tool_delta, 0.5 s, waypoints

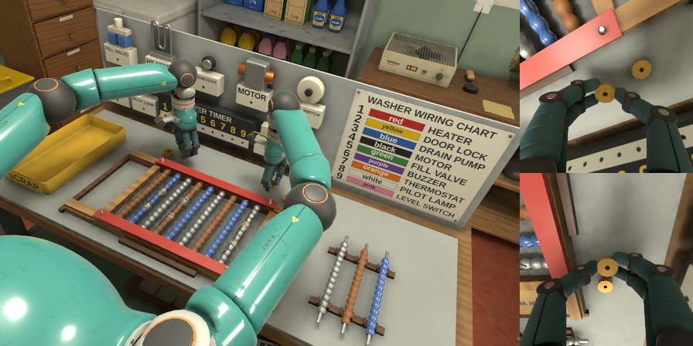R 102 656 755, 0 100 -1, 40 1 92, 18, tips 0 -18 145, 12 17 146, -12 16 147. L -146 653 865, 0 100 0, -60 0 80, 17, tips 0 18 144, 12 -16 146, -12 -17 146. Base. Camera 710, 7 64 77, 99 -11 0

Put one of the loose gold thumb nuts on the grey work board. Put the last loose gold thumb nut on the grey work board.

R500500527500500500484t500508498i500494498m500493498 L500500527500499501485t500490496i500508497m500508497
